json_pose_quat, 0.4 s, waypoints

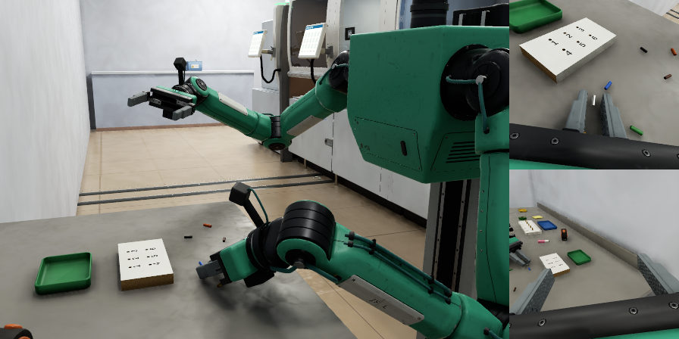R 599 -277 234, 59 80 -11, 80 -55 24, 110. L 564 159 15, 48 -72 -50, -83 -56 1, 18. Camera 706 833 350, -30 -92 -24, -95 31 0
{"right": {"position": [0.599, -0.277, 0.234], "rotation": [0.227, -0.617, -0.415, -0.629], "gripper": 0.110}, "left": {"position": [0.564, 0.159, 0.015], "rotation": [0.237, 0.766, -0.403, 0.441], "gripper": 0.018}}

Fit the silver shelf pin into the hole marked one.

{"right": {"rotation": [0.226, -0.617, -0.415, -0.629]}, "left": {"position": [0.564, 0.161, 0.015], "rotation": [0.239, 0.764, -0.407, 0.439], "gripper": 0.013}}
